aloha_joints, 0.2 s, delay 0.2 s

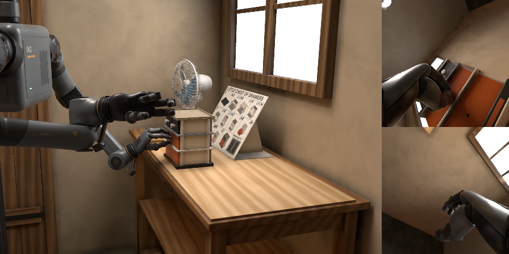R joints -1 73 -33 128 -52 -72 21, 518 -357 1098, 52 -84 12, 83 53 15, 50, tips 17 14 124, 27 80 125, 6 80 125, -13 40 67. L joints 0 52 -46 71 -112 -83 142, 504 354 861, 95 31 0, -12 36 -93, 10, tips 17 -31 123, 24 -57 126, 6 -57 124, -13 -40 60. Torso joints 676. Base. Camera 590 -1274 1262, 1 98 -21, 100 0 1
[0.002, 0.905, -0.808, 1.244, -1.960, -1.445, 2.472, 0.10, 0.017, -0.031, 0.123, 0.024, -0.057, 0.126, 0.006, -0.057, 0.124, -0.013, -0.040, 0.060, -0.020, 1.272, -0.578, 2.239, -0.905, -1.260, 0.369, 0.52, 0.017, 0.014, 0.124, 0.027, 0.080, 0.125, 0.006, 0.080, 0.125, -0.013, 0.040, 0.067, 0.676, 0.000, 0.000, 0.000]

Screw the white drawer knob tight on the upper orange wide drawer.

[-0.013, 1.217, -0.847, 1.492, -2.038, -1.052, 1.896, 0.00, 0.018, -0.039, 0.121, 0.023, -0.049, 0.123, 0.006, -0.053, 0.123, -0.013, -0.041, 0.058, -0.018, 1.271, -0.579, 2.238, -0.904, -1.260, 0.367, 0.52, 0.017, 0.014, 0.124, 0.027, 0.080, 0.125, 0.006, 0.080, 0.125, -0.013, 0.040, 0.067, 0.675, 0.000, 0.000, 0.000]
